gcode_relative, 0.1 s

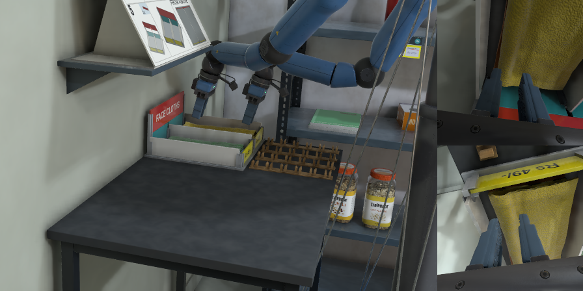R 538 31 899, 17 18 -97, -51 86 7, 26. L 689 121 900, 21 13 -97, -51 86 1, 26. Base. Camera -733 1473 1395, 67 -68 -30, -70 -71 6

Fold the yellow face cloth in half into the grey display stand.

T1 G91 G1 X-12.4 Y-3.5 Z10.1 A-0.7 B-1.3 C2.5 S58.0
T2 G91 G1 X-16.6 Y2.8 Z10.8 A-0.5 B0.0 C2.4 S57.5
